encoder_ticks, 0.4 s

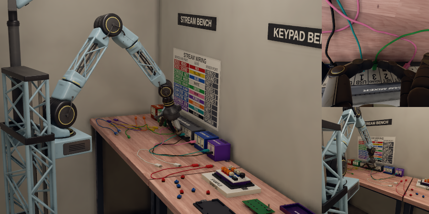R joints -11 33 -17 111 37 23 -113, 755 -8 43, 31 7 -95, 18 98 13, 11, tips 0 -18 158, 30 126 156, 0 16 160, -30 125 157. Torso joints 470. Base. Camera -899 -2158 818, 57 79 -23, 81 -58 1
1927,2424,1860,3316,2469,2307,760,11,0,-18,158,30,126,156,0,16,160,-30,125,157,470,0,0,2048

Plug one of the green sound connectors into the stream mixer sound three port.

1885,2436,1815,3297,2432,2350,813,10,0,-18,158,30,125,156,0,15,160,-30,125,157,470,0,0,2048
